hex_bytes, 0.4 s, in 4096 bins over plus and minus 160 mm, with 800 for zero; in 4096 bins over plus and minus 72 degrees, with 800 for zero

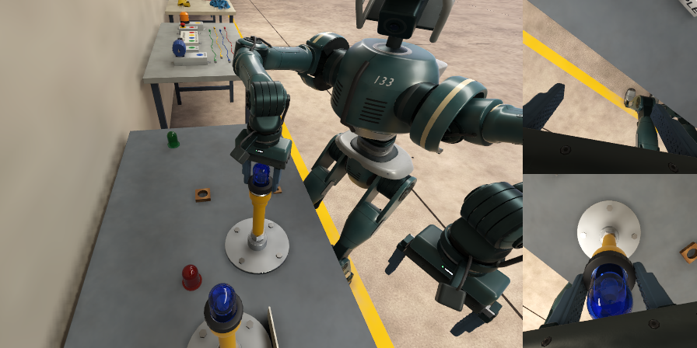R 18 431 461, 0 100 1, -94 -1 33, 58. L 291 439 203, 0 100 0, -57 0 82, 110. Base. Camera 684, 3 66 75, 100 -4 0

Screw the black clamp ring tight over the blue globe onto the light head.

805802803800802DB48D7800800800800800800000800800800
